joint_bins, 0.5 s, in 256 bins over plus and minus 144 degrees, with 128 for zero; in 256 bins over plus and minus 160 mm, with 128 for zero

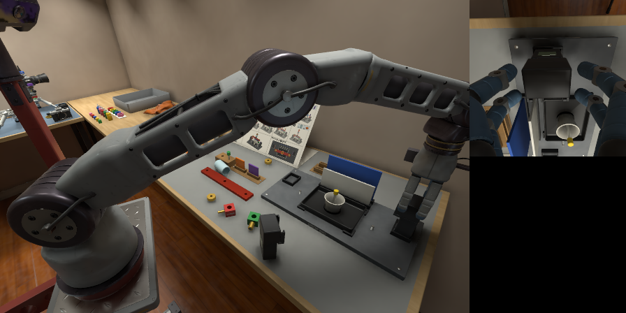R joints 14 61 45 0 73 143, 1043 -193 891, 2 -1 -100, -92 -38 -1, 70, tips 18 -43 146, 18 43 147, -18 43 147, -18 -43 146. Torso joints 353. Base. Camera 489 -401 1291, 30 80 -52, 92 -38 -6

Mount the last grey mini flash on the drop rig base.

128 118 142 128 124 102 146 128 127 128 128 128 128 128 128 128 128 128 128 128 128 128 128
